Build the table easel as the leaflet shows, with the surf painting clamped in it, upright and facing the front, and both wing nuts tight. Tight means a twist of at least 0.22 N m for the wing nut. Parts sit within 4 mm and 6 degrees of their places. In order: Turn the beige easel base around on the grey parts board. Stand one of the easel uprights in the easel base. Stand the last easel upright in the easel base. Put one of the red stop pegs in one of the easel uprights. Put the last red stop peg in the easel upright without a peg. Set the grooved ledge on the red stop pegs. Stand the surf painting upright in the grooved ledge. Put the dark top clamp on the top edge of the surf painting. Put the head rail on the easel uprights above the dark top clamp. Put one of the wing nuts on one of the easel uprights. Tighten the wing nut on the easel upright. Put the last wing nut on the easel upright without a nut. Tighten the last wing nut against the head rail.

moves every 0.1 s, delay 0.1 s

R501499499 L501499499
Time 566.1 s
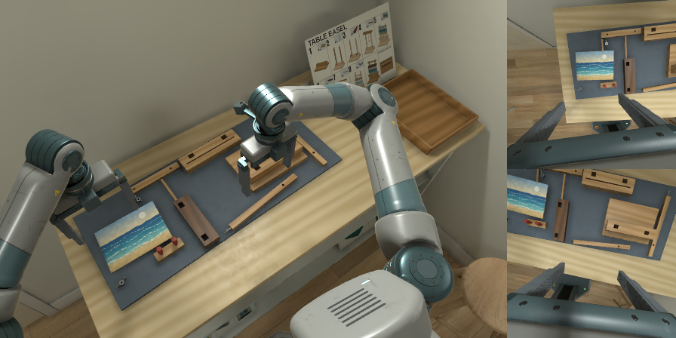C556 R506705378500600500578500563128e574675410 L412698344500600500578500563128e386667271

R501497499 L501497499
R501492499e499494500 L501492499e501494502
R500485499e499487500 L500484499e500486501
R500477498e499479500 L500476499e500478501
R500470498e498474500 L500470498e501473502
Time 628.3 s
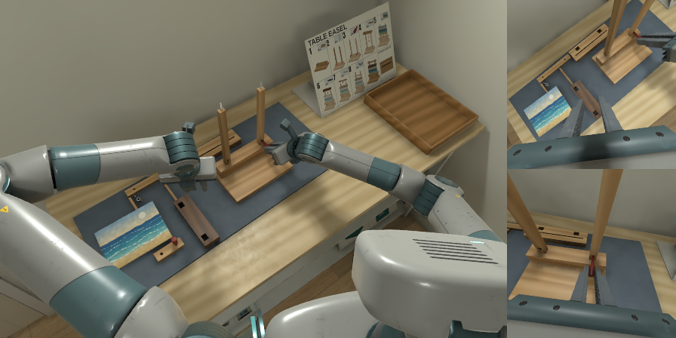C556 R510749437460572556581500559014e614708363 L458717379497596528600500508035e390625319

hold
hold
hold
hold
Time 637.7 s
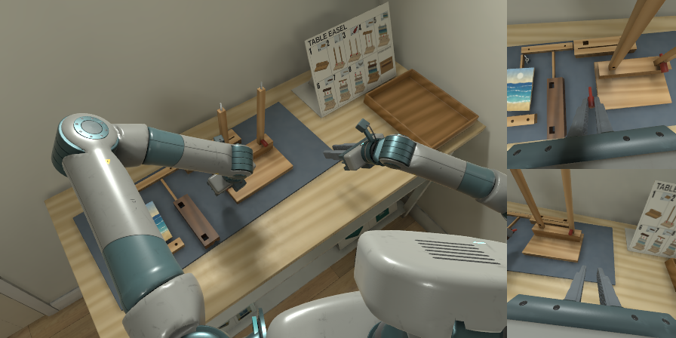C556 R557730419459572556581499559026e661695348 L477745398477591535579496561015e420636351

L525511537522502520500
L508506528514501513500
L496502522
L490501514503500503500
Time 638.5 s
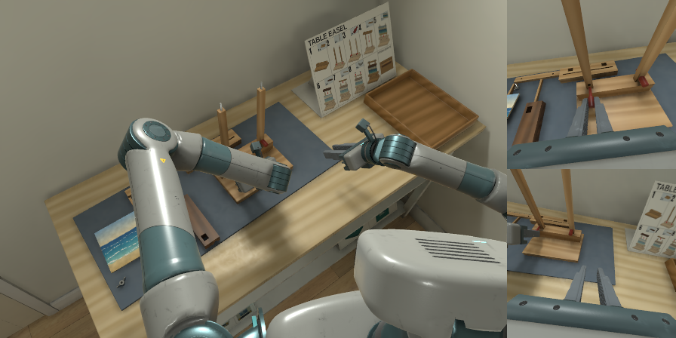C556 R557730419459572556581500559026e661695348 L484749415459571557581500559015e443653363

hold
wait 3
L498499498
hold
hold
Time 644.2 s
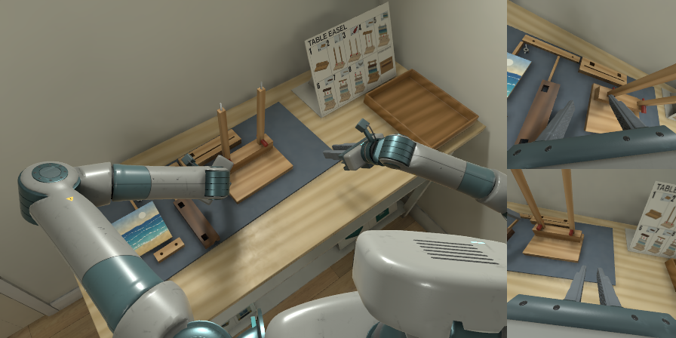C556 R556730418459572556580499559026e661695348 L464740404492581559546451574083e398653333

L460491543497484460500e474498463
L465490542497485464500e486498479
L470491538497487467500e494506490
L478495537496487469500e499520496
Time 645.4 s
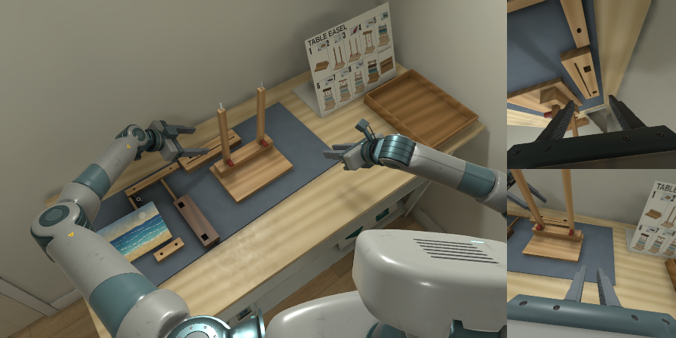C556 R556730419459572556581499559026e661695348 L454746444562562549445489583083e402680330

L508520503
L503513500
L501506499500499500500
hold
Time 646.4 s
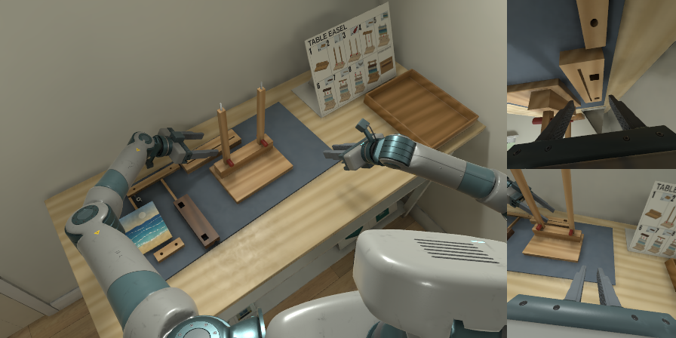C556 R556730419459572556581499559026e661695348 L459755447567557548441501581083e410689334

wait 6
L500504499
L500510499500500501500
L500516498
L500517499
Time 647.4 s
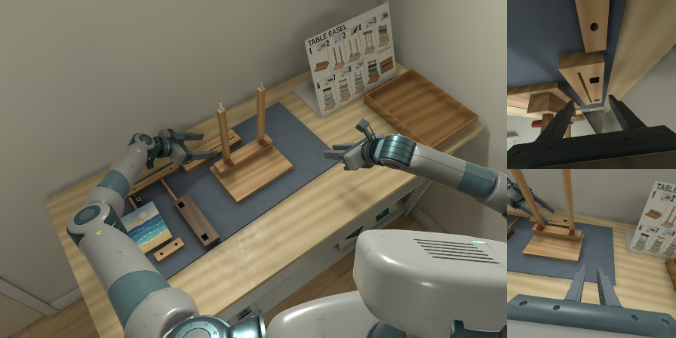C556 R556730419459572556581499559026e661695348 L459757447566557548441500581083e411689334

L500516499
L500514499
L501511498
L501507498
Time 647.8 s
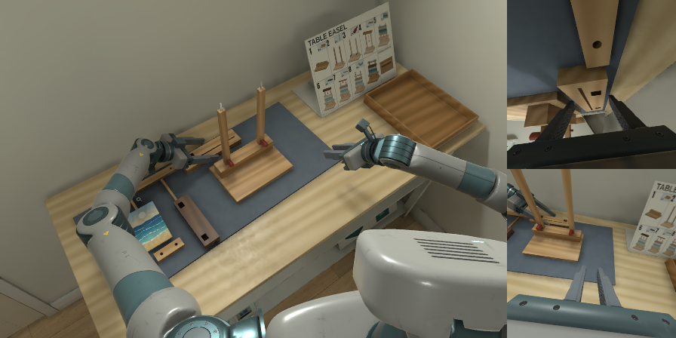C556 R556730419459572556581499559026e661695348 L459763447566558548441500581083e414693335

L500502499
hold
hold
L501498499500499500460
L501498499500499500460
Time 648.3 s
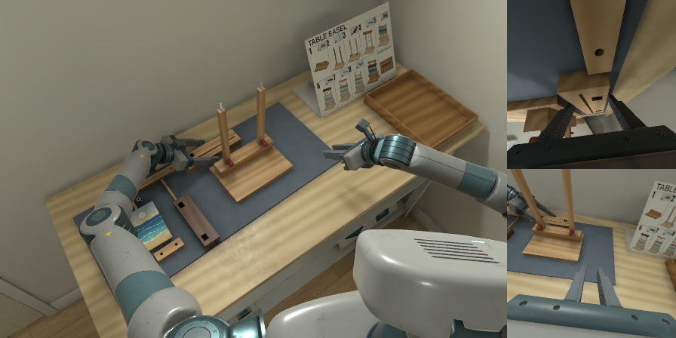C556 R556730419459572556581499559026e661695348 L459765447566558548441500581083e415694335

L500499499500500500460
L500499498500500500460
L500499498500500500490
L500499498500500500490
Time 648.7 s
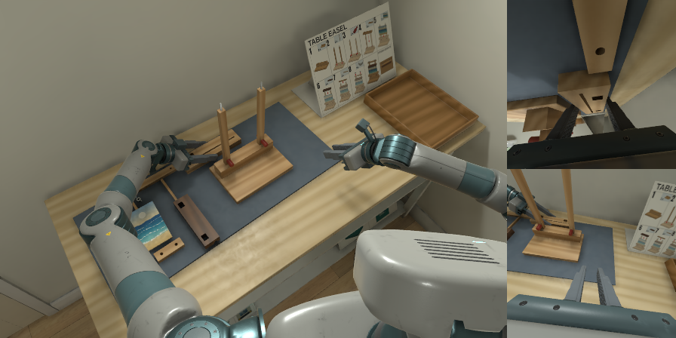C556 R556730419459572556581499559026e661695348 L459765447566557548441500581061e415694335

L500499498500500500490
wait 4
L500495499
L500490499
L500479499
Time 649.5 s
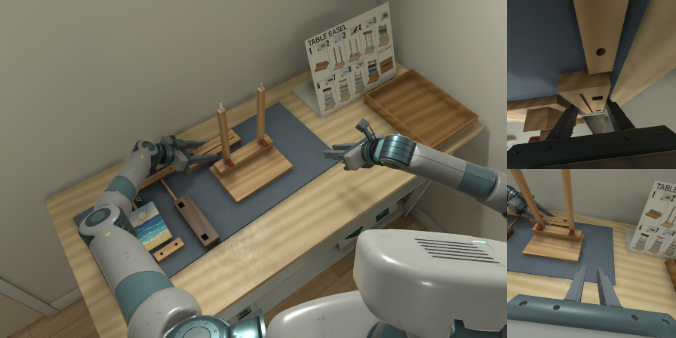C556 R556730419459572556581499559026e661695348 L459764447566558548441500581061e415694335

L501468499
L501455498
L501445498
L501432499
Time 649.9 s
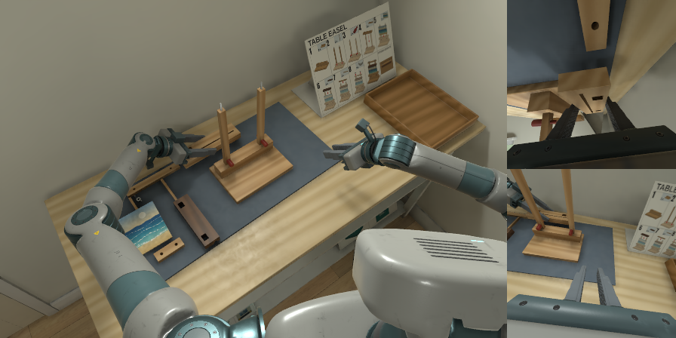C556 R556730419459572556581499559026e661695348 L459753447566558549440500580061e410689333

L501425499e480457499
L501419499e482454499
L501417498501501500500e485454500
L501416498
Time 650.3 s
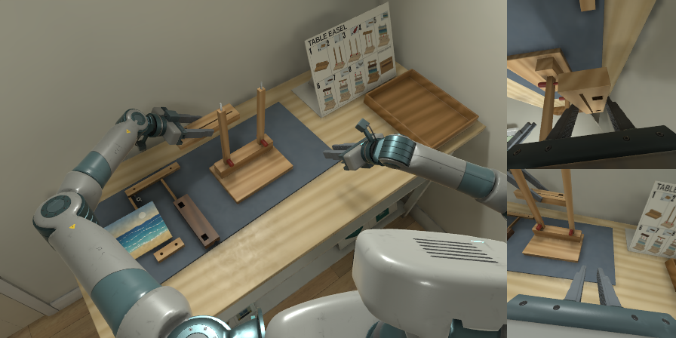C556 R556730419459572556581499559026e661695348 L459728447566558549441500580061e401674332

L501417498
L501417499
L503418498
L506422495
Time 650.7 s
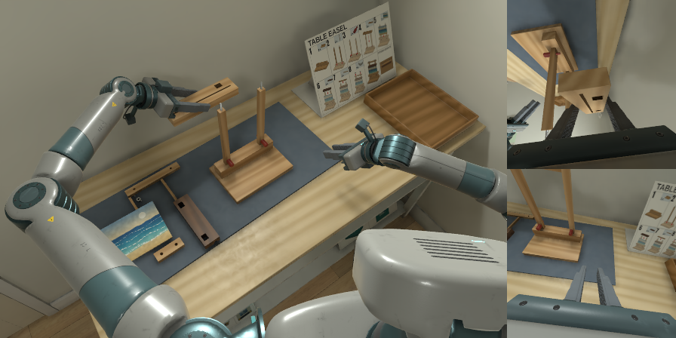C556 R556730419459572556581499559026e661695348 L459699447566558548441499581061e397659331

Re500500501 L513430490e499465500
L525446482e497469496
L539462474e496475494
L552479465
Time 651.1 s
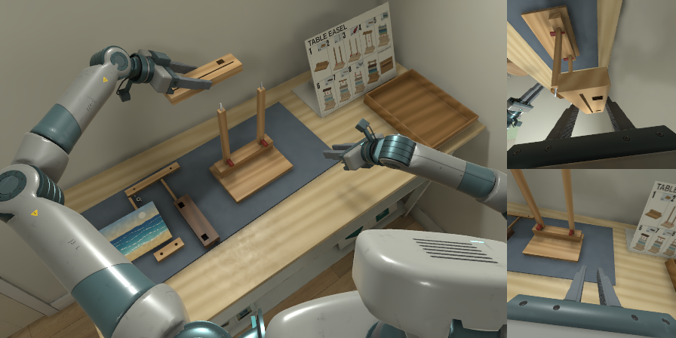C556 R556730419459572556580499559026e661695348 L464676444566558549441499581061e395645330

L560490459
L560497458
L554499463
L540498472
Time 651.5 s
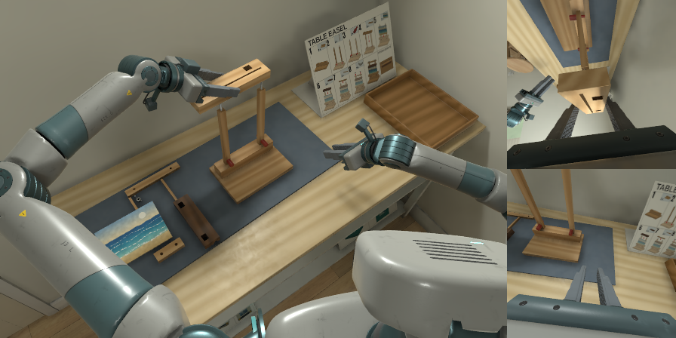C556 R556730419459572556581499559026e661695348 L484673430565558549441499580061e393639326

L527498481
L514499489
hold
L501501498
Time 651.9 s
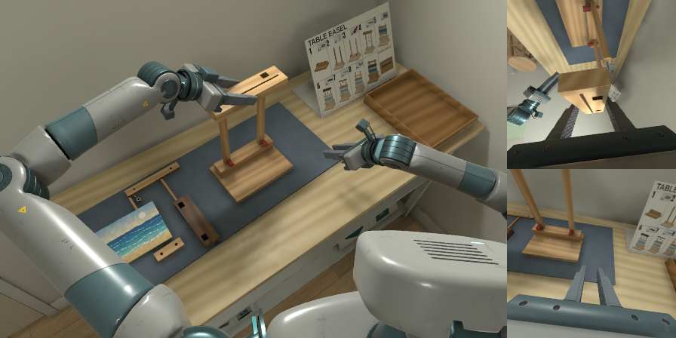C556 R556730419459572556581499559026e661695348 L494673424566558548441499581061e394636327

L500504499
L500510499
L501514498
L500513498
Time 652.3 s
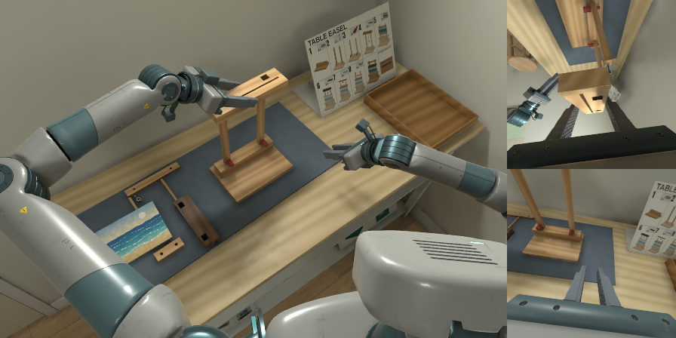C556 R556730419459572556581499559026e661695348 L494675425566558548441499581061e394637327

L500509498
L500504499
hold
hold
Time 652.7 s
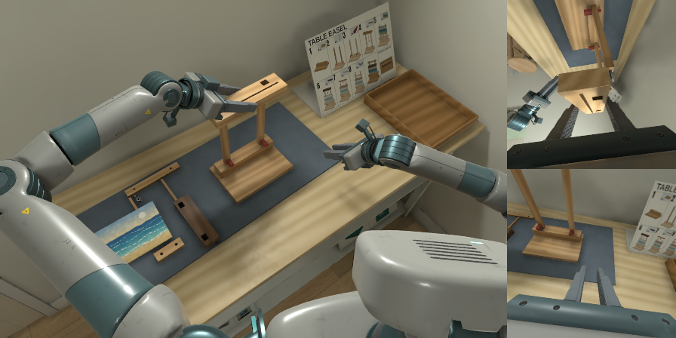C556 R556730419459572556581499559026e661695348 L494679424566558548441500581061e394639327

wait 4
L500498500
L500498502
L499498505501500500500
L499498509
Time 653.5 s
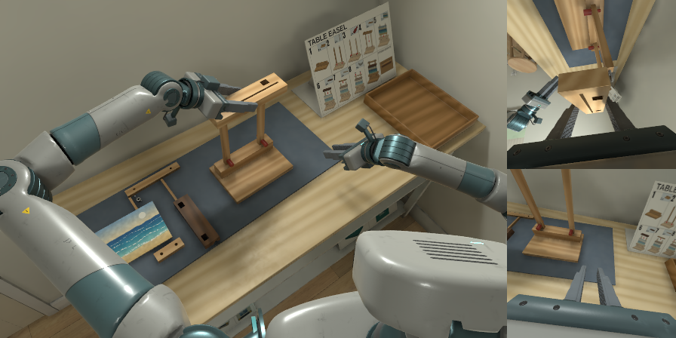C556 R556730419459572556581499559026e661695348 L493679425566558548441500581061e394639327

L498498513502500501500
L497499515502500501500
L498499514503500502500
L498501512504500502500
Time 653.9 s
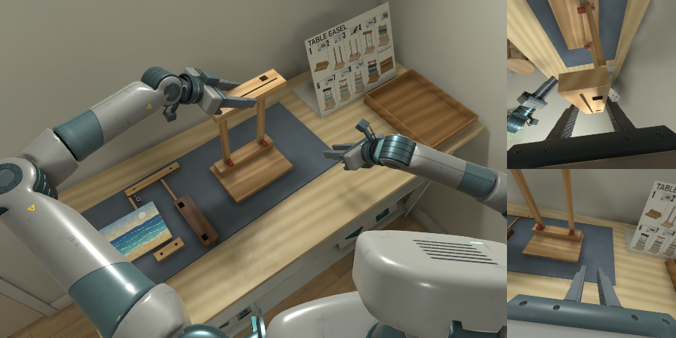C556 R556730419459572556581499559026e661695348 L493679429566557549441498581061e396640329

L499503507504500502500e504500505
L499506503504500502500
L500508499505500503500
L500510498505500503500
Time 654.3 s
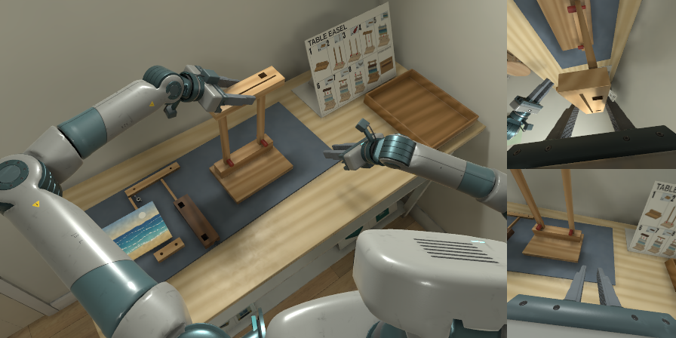C556 R556730419459572556581499559026e661695348 L492681433564557551442493581061e397640331

L501509498504500503500
L501509498503500502500
L501506498
L500503498502500501500
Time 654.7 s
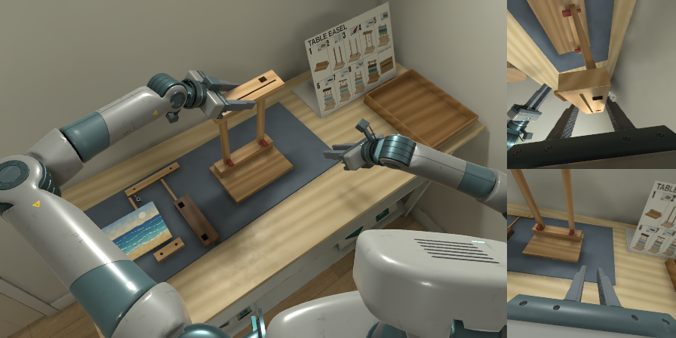C556 R556730419459572556581499559026e661695348 L492685433562557554442487580061e396640330

hold
hold
L501499499
L501499499
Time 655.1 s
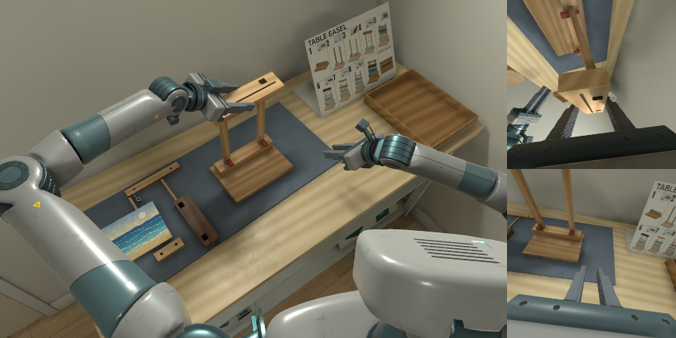C556 R556730419459572556581499559026e661695348 L492686433562556555442485580061e396641330

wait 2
L500499498
L500501498
L500503498
L501503498
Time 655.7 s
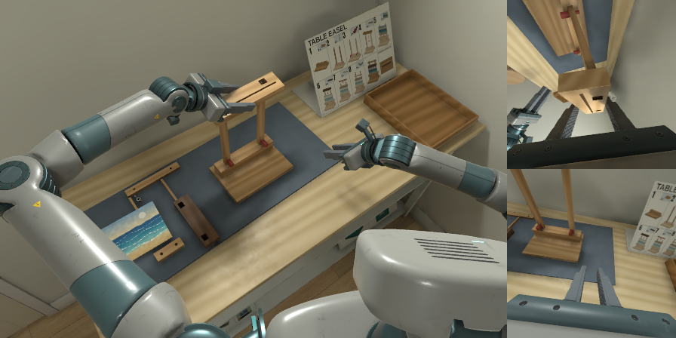C556 R556730419459572556581499559026e661695348 L492686433562556555442485580061e396641330

L501503499
L500502499
L499501500499500500500
L498499501498499499500
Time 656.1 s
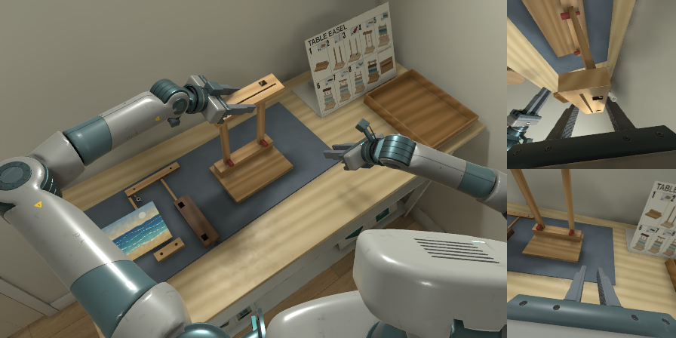C556 R556730419459572556581499559026e661695348 L492688433562556555442485580061e396642331

L498498501495499496500
L499498501491500494500
L500499500490500493500
L500501499492500494500
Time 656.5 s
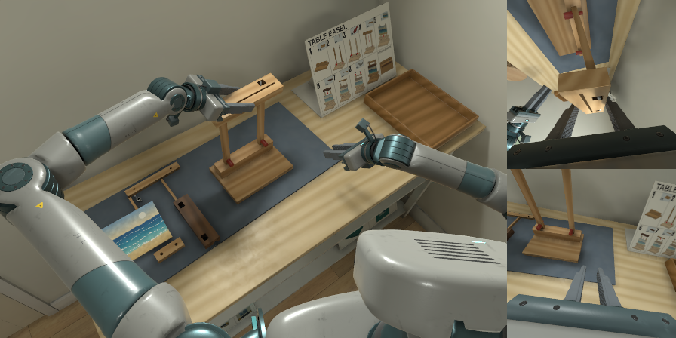C556 R556730419459572556581499559026e661695348 L492688434564557552441491581061e397643331

L500503498
L501504497497500499500
L501505497
hold
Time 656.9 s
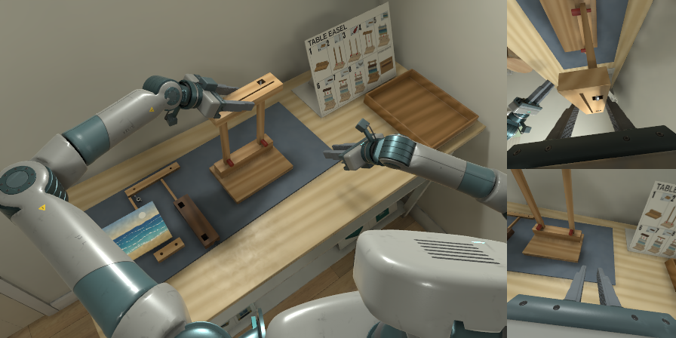C556 R556730419459572556581499559026e661695348 L492688434567556549441500581061e397646331

hold
hold
hold
L501500499
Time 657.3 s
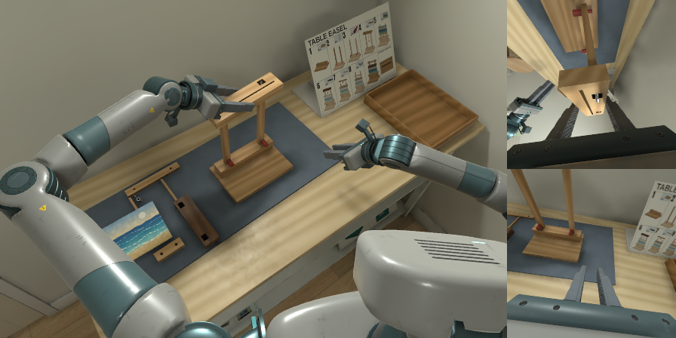C556 R556730419459572556581499559026e661695348 L492688434567556548441501581061e397646331

L501498499
L501494499
L501490499499500502500
L501484499
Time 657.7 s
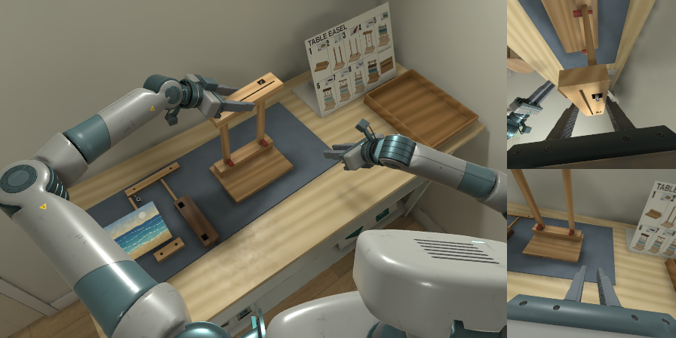C556 R556730419459572556581499559026e661695348 L492688434567557548441501581061e397646332

L501480498
L501480498500500500500
L500484498
L500488499
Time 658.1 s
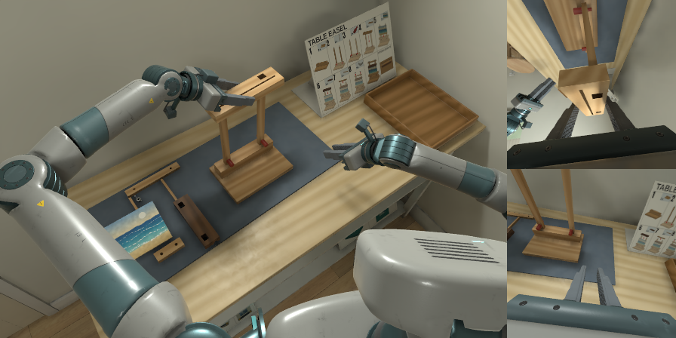C556 R556730419459572556581499559026e661695348 L492682434566558547441501581061e398642332

L500491499
L501494498
L501496496
L502498492
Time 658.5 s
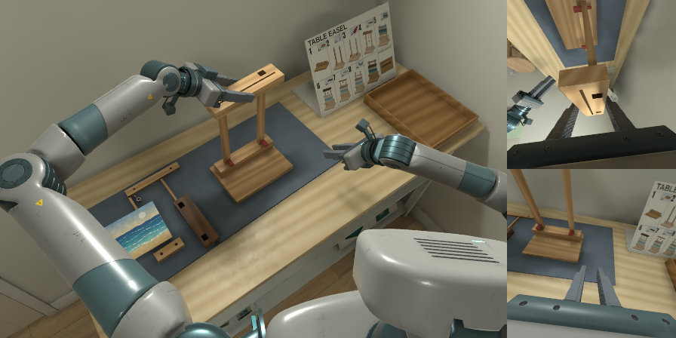C556 R556730419459572556581499559026e661695348 L492680434566558547441501581061e398641332

L502499488500500500500e498494497
L503499485e497495496
L503498483
L503498483
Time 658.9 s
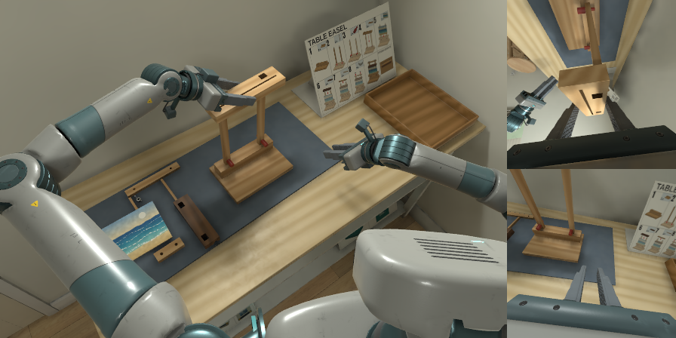C556 R556730419459572556581499559026e661695348 L493680430566558547441501581061e397639331

L503498485
L503498488
L502498492
hold
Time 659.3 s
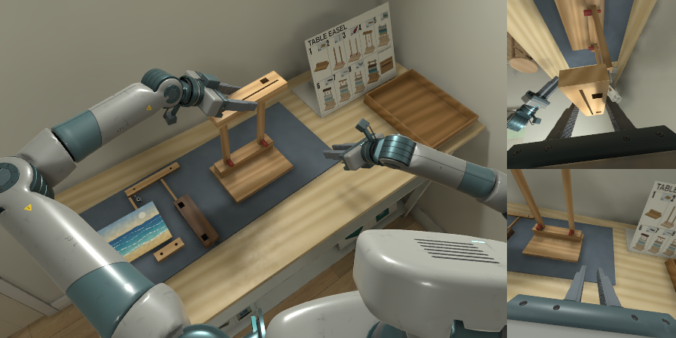C556 R556730419459572556581499559026e661695348 L494680426566559547441501581061e395638328

hold
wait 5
L500498500
L500498501500500501500
L499498505501500502500
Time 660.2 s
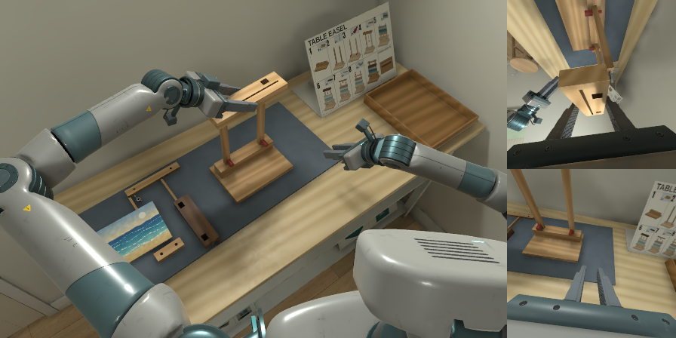C556 R556730419459572556581499559026e661695348 L494680425566559547441501581061e394638328

L498498508501500503500
L498498512502500503500
L498497514502500503500
L498498514502499504500
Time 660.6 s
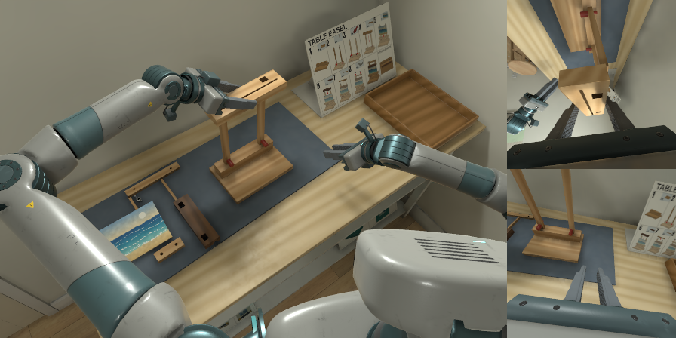C556 R556730419459572556581499559026e661695348 L493680428564560547442499581061e396638330

L498500511503499504500
L499504505503499504500
L500507501504500503500
L500509498504500503500
